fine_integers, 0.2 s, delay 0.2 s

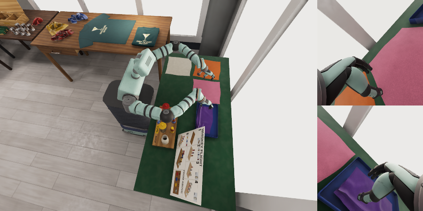R 711 -70 77, 1 0 -100, 100 -5 1, 52, tips 12 7 104, 18 71 106, 3 72 105. L 721 242 56, 5 0 -100, -100 0 -5, 53, tips 12 -6 104, 18 -72 106, 3 -72 106. Base. Camera 517 -686 1129, -16 46 -87, 98 21 -6
71106,-6978,7660,22698,21594,57,5156,1228,712,10444,1783,7104,10557,307,7152,10532,72088,24184,5560,-22009,21947,-489,5318,1217,-647,10434,1796,-7211,10562,323,-7238,10554,0,0,0

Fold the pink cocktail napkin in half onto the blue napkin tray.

72112,760,6936,22125,21911,403,5186,1236,685,10442,1779,7125,10557,311,7172,10535,72335,24091,5069,-21981,21964,-492,5334,1317,-647,10434,1791,-7253,10560,323,-7138,10554,7,1,0
